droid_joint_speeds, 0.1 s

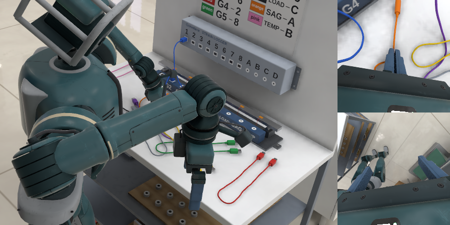R joints 7 123 20 109 -49 102 -153, 312 -366 412, 0 0 -100, 0 -100 0, 110. L joints 56 102 -97 119 -125 23 29, 337 454 24, 50 -6 -86, -14 -99 -1, 2. Torso joints 485. Base. Camera 171 -1109 1090, 9 82 -56, 100 -5 8

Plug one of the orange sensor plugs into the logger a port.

[0.00, 0.00, 0.00, 0.00, 0.00, 0.00, 0.00, 0.00, 0.00, 0.00, 0.00, 0.00, 0.00, 0.00, 0.00, 1.00, 0.000, 0.000, 0.000, 0.00]
